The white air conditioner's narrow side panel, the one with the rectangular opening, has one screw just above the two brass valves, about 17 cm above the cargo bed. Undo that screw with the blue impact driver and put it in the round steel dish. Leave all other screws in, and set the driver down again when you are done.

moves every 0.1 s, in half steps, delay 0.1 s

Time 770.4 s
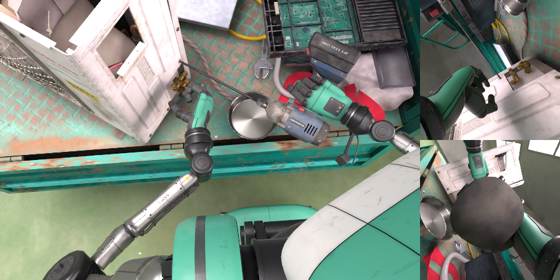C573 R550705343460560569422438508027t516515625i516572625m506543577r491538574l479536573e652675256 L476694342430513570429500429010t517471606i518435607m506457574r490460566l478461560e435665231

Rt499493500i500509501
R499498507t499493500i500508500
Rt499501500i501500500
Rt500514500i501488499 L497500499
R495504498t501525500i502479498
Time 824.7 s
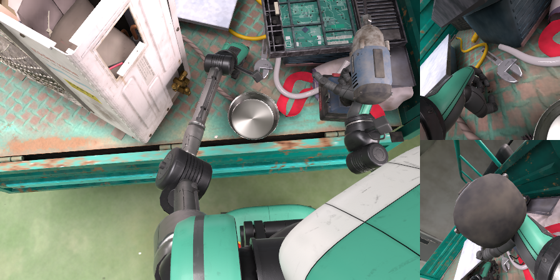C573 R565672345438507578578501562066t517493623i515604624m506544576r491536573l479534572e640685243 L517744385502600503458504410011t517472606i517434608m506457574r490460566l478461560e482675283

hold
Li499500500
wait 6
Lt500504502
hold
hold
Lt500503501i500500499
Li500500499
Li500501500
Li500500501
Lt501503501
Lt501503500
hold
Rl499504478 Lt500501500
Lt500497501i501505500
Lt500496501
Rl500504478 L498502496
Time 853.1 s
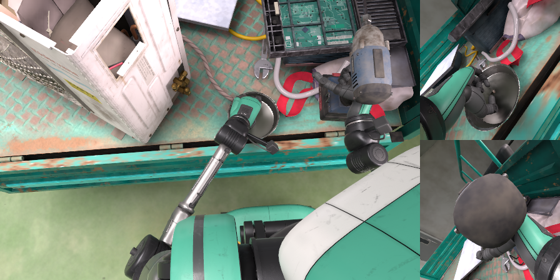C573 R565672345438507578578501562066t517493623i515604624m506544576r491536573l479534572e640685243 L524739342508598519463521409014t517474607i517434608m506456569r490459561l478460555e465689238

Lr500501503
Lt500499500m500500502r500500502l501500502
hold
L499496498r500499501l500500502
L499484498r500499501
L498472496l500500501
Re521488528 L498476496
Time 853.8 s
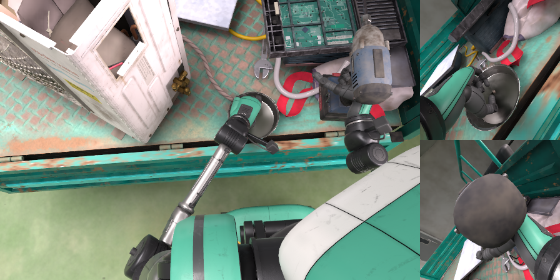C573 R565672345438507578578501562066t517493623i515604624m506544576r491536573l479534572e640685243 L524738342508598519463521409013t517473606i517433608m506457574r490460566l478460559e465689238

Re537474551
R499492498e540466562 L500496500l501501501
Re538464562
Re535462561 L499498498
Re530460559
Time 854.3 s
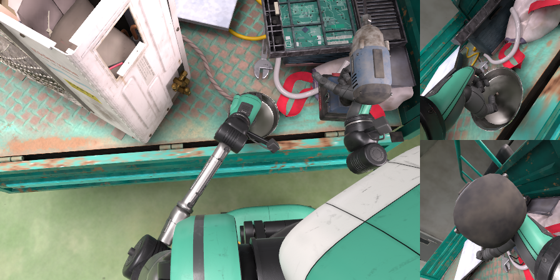C573 R564672345438507578578501562066t517493623i515604624m506544576r491536573l479534572e648679253 L524735342508598519463521409012t517473606i517433608m506457574r490460566l479461559e464688239

Re526458556
Re523460554
R497494499e514466546 L498492496
R482498500e495490534 L495466494
R463500498e472514525 L486438485502500499500
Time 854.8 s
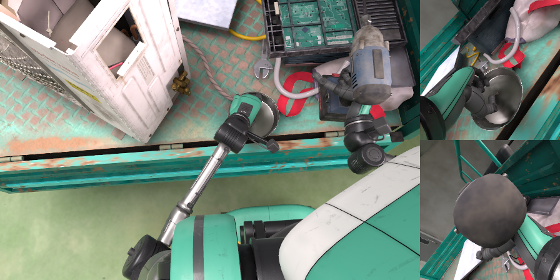C573 R564672345438507578578501562066t517493623i515604624m506544576r491536573l479534572e653670267 L524734341508598519463521409012t517473606i517433608m506457574r490460566l479461560e464688238

R443506498495498494500 L467428465
R428506498 L449436447504500498500
R412510499495500494500 L435456434
R402514500493500495500 L426476425504500498500
R394514500e401534530 L423486422504500498500
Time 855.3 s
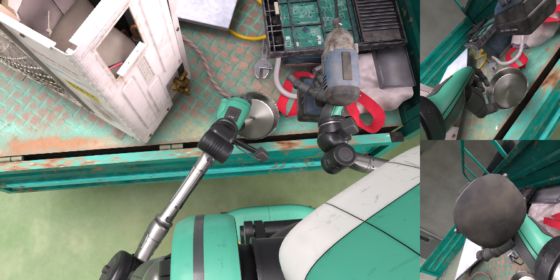C573 R549676346437508578578500563066t517493623i515604624m506544575r491536573l479534572e639678273 L514720331508597521464523410012t517473606i517433608m506457574r490460566l479461560e451681229

R395514501492500493500e400524528 L423490422504500498500
R395514501e399516522 L424490424504500498500
R397514500492498493500e401510516 L424490424504502500500
R395512501e399504513 L423490427504502498500e470394428
R401510503e404498510 L424488433e487402435
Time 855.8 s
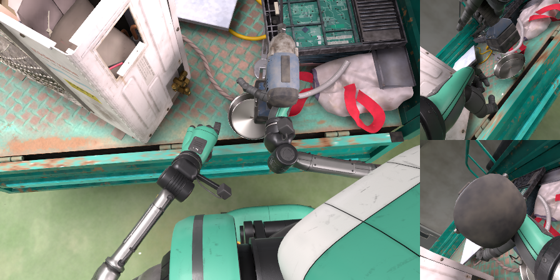C573 R521682347437510577578501563066t517493623i515604624m506544575r491536573l479534572e612685278 L493717312510596525464527411012t517473606i517433608m506457574r490460566l479461560e435657208

R422504501493498495500e423494507 L435490452502500499500e491420455
R444502499492498493500e446494505 L452492466503500501500e495442473
R455502500e456488511 L458492474e509468469
R457500499e458480519 L459492476501498502500e531494451
R457500499e458476523 L452492475e548512440
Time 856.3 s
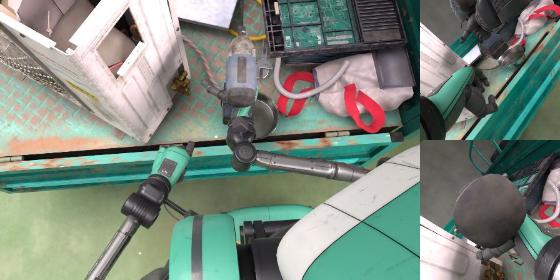C573 R501685349437512577577501564066t517493623i515604624m506544575r491536573l479534572e593683280 L477715300511596527464529411012t517473606i517433608m506457574r490460566l479461560e433638196

R455500500495500494500e457474522 L445490472e556516438
R455500500e456472520 L441486472502500499500e555514445
R455498500493498495500e456470520 L440484470e557520453
R458500501e458472514 L440484470504500500500e564532459
R464500500e462480504 L444486472e562542468
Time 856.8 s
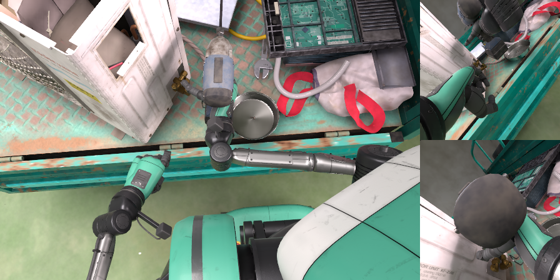C573 R489687349437513576577501564066t517493623i515604624m506544575r491536573l479534572e582677285 L463712293511595528465530411012t517473606i517433608m506457574r490460566l479461560e447642181

R474496497495500494500 L455490478e550540484
R486494498 L472492485e531530495
R495494498m501503489 L489496492
L498498496500500500500
hold
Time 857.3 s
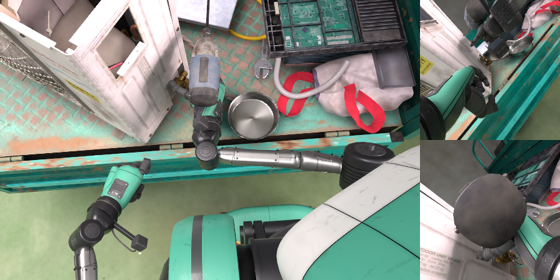C573 R482688350437514576577501564066t517493623i515604624m506544576r491536573l479534572e575673285 L453710289511595529465531412012t517473606i517433608m506457574r490460566l479461560e459650177

hold
hold
hold
Rm500503489
hold
hold
hold
hold
hold
hold
hold
hold
hold
Rm500503488
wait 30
R501502497e500508504 L501506497e517528503
R501520497496500496500e502526508 L501524497e538562505
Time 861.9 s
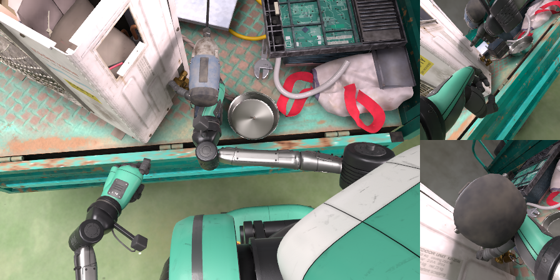C573 R483688350437514576577501564066t517493623i515604624m506544575r491536573l479534572e575674285 L453710289511595529465531412012t517473606i517433608m506457574r490460566l479461560e459650177

R502540499m500503489e503546510 L501542497497500499500e547582510
R502546499496500496500e502556508 L501550497e545582513
R500546500e502556508 L502550499e541576515
R501538497e501552511 L502542499e536566513
R501526497e503548514 L501534497e530558512
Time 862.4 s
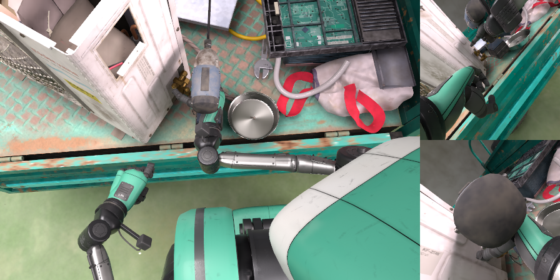C573 R483702350437515576577502564066t517493623i515604624m506544576r491536573l479534572e575685287 L453723289512595528465530411012t517473606i517433608m506457574r490460566l479461560e470669179

R500510496e503546519 L501520497503500501500e527550509
R501496497e503526514 Le521534507
hold
R501486497
R502496495497500495500
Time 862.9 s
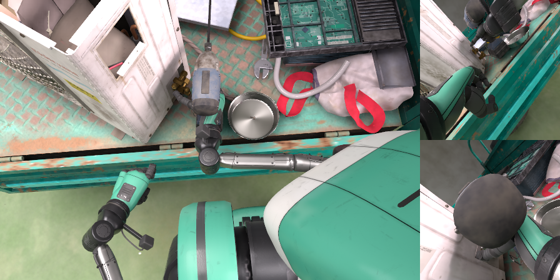C573 R482704350436514576577501564066t517493623i515604624m506544576r491536573l479534572e576694290 L453726289512595529465531412012t517473606i517433608m506457574r490460566l479461560e476680182

hold
hold
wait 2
Rm501503488
hold
hold
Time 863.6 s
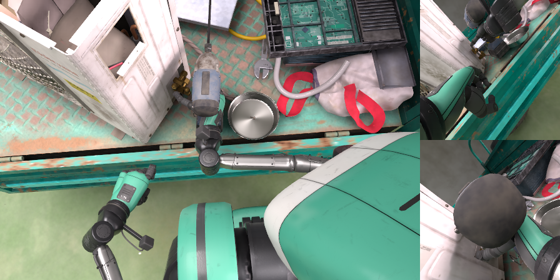C573 R483705350436514576577501564066t517493623i515604624m506544575r491536573l479534572e576694289 L453726289512595529465531412012t517473606i517433608m506457574r490460566l479461560e476679182

hold
R498496496
R495498498498500496500
R495502498
R495502498499500494500
R494502496499500494500
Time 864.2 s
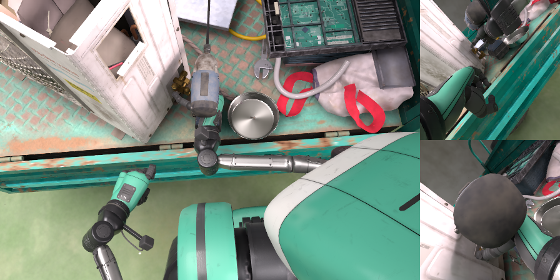C573 R482706350436513576577500564066t517493623i515604624m506544575r491536573l479534572e575694289 L453726289512595529465531412012t517473606i517433608m506457574r490460566l479461560e476679182

R494502496500500496500m500503489
R496504497
R499504498
R501504497
R501504497
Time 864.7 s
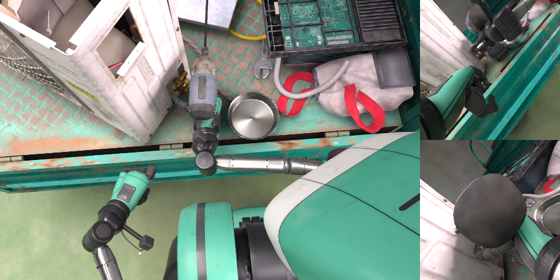C573 R480709350436512576577499564066t517493623i515604624m506544576r491536573l479534572e573693288 L453726289512595529465531412012t517473606i517433608m506457574r490460566l479461560e476679182

R501504497
R501504497
R501506497
R501504497
R502506499
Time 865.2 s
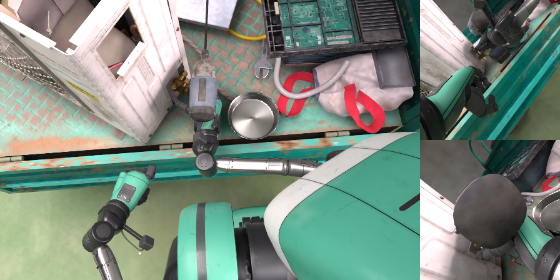C573 R480711350436512576577499564066t517493623i515604624m506544576r491536573l479534572e572694287 L453726289512595529465531412012t517473606i517433608m506457574r490460566l479461560e476679182

R504510498
R503514501
R503518501
R504522500
R498500501500500500500m499503489r499504483
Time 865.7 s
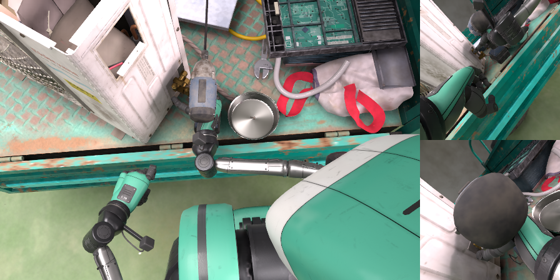C573 R480712350436513576577498564066t517493623i515604624m506544575r491536573l480534572e571694286 L453726288511595529465531412012t517473606i517433608m506457574r490460566l479461560e476679182

R503500501499500498500
hold
hold
Rl499504478
Rm500503489
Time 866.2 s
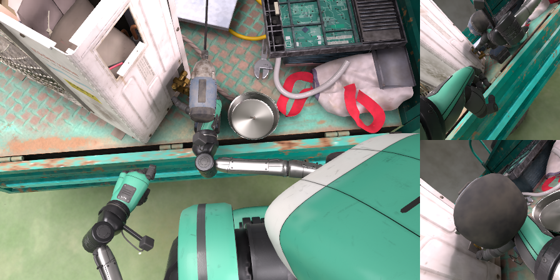C573 R480712350436512576577498564066t517493623i515604624m506544575r491536573l479534572e572694286 L453726289512595529465531412012t517473606i517433608m506457574r490460566l479461560e476679182

R500502500
hold
hold
Rt499500500l500504478
Rm500503489
hold
Rm501503489
hold
hold
hold
Rm500503489 L500500500
hold
Rl499504478
hold
Rm499503489
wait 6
Rm500503489r499504483
Rl500504478
hold
hold
hold
Rt501500500
hold
Rl499504478
Rt499500500m501503489
Rt499500500
hold
hold
Rm500503489
hold
Rl500504478
Rm499503489
hold
hold
hold
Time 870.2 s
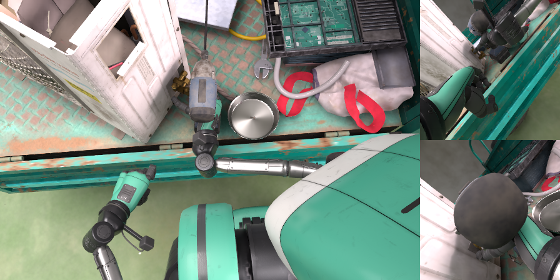C573 R480712350436512576577498564066t517493623i515604624m506544575r490536573l480534572e572694286 L453726289512595529465531412012t517473606i517433608m506457574r490460566l479461560e476680182

Rl499504478
hold
hold
Rm500503489
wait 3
Rl500504478
hold
Rt499496500m500500499r500502495l500503490
Ri501501500m500500501
Ri503501500m500500512r500501502l501501494
R501500502i504501500m498516535r498508525l501502508
Rt499500500i505501500m498548546r497538545l497520530
Rm498559534r495558543l492551534
Rm500547513r498555521l491561520
